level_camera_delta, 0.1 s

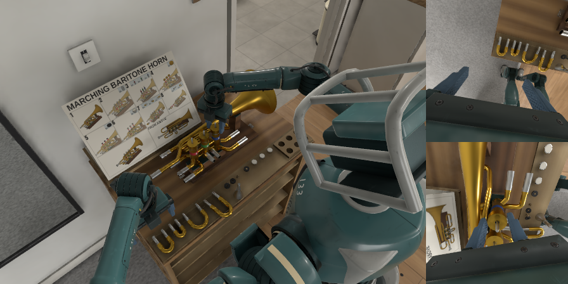R -18 864 723, 0 100 0, 86 0 -51, 41. L -184 790 327, 0 100 1, 77 0 64, 110. Base. Camera 1037, -2 80 60, 100 3 0

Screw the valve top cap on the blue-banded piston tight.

R500500500500440500500 B500500500
